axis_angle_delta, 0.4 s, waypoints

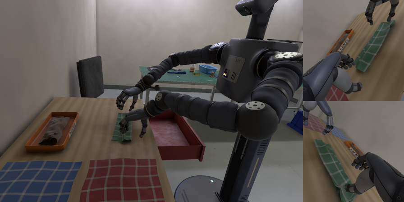R 597 -164 866, 33 23 -92, 74 54 40, 57, tips 15 11 125, 21 83 126, 4 82 125, -12 83 121, -27 86 109. L 572 84 865, 9 -5 -99, -84 53 -11, 57, tips 15 -11 124, 21 -83 125, 4 -83 125, -13 -83 122, -28 -85 109. Base. Camera 650 769 1279, -19 -91 -36, -98 17 9

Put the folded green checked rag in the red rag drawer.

right position: 1.7 0.4 -0.1; rotation: -0.33 0.27 0.90 27.8; gripper: 5.7; thumb: 0.0 0.0 0.0; index: 0.0 0.1 0.0
left position: 1.2 -1.8 -0.2; rotation: 0.07 0.10 -0.99 19.0; gripper: 5.7; thumb: 0.0 0.0 0.0; index: 0.0 0.0 0.0; middle: 0.0 0.0 0.0; ring: 0.0 0.0 0.0; little: 0.0 0.0 0.0
base: 0.0 0.0 0.0
